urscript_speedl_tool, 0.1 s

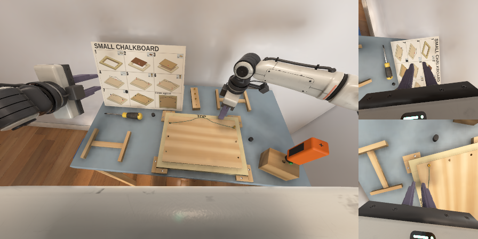R 203 511 363, -2 100 1, -46 0 -89, 21. L -295 318 362, 0 52 85, 1 -85 52, 30. Base. Head 0 57. Camera 569, 0 84 55, 100 0 0

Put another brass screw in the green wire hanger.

speedl(in_tool([-0.202, -0.051, 0.017, 0.07, -0.22, 0.63]), a=5) # right
rq_move(214) # right
speedl(in_tool([0.000, 0.000, 0.000, 0.00, 0.00, 0.00]), a=5) # left
rq_move(196) # left
set_base([0.000, 0.000, 0.00])
set_head([0.00, 0.00])
